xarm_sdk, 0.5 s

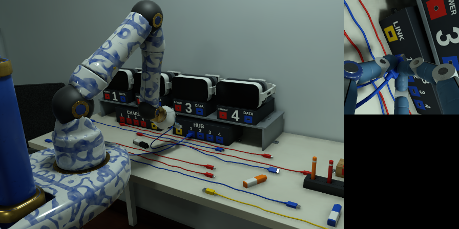R 575 50 102, 83 21 -51, 47 -76 44, 7, tips 0 -15 146, 2 2 140, -15 8 147. Base. Camera -520 -771 612, 75 57 -33, 58 -81 -6
arm.set_servo_cartesian([575.3, 50.1, 101.8, 139.1, -47.5, 64.0])
arm.set_gripper_position(43)
arm.move_thumb(0.0, -15.0, 145.8)
arm.move_index(2.3, 1.5, 140.4)
arm.move_middle(-14.9, 8.2, 146.8)
base.move(0.0, 0.0, 0.0)

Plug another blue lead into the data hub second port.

arm.set_servo_cartesian([595.3, -30.8, 46.1, 139.2, -47.5, 64.0])
arm.set_gripper_position(1)
arm.move_thumb(1.0, -8.7, 142.7)
arm.move_index(6.2, 3.7, 142.5)
arm.move_middle(-9.1, -0.1, 142.5)
base.move(0.1, 0.0, 0.0)
